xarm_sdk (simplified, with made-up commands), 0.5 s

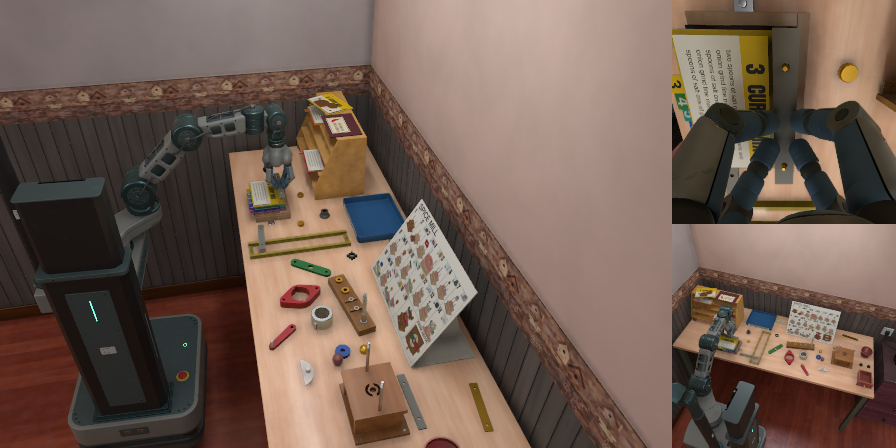R 221 -589 100, 1 0 -100, -65 -76 0, 20, tips 0 -18 158, 21 0 158, 0 20 158, -19 0 158. Base. Camera -1438 -520 1184, 78 -13 -61, -16 -99 1
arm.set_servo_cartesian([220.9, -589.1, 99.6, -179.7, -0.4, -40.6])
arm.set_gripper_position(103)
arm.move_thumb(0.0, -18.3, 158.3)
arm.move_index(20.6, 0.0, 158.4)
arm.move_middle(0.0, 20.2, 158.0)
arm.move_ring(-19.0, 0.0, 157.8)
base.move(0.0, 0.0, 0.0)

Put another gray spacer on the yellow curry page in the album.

arm.set_servo_cartesian([220.7, -588.9, 83.9, -180.0, -0.1, -40.7])
arm.set_gripper_position(26)
arm.move_thumb(0.0, 0.6, 148.4)
arm.move_index(-5.3, 0.0, 144.3)
arm.move_middle(0.0, -3.7, 144.2)
arm.move_ring(3.9, 0.0, 144.0)
base.move(0.1, 0.0, 0.0)
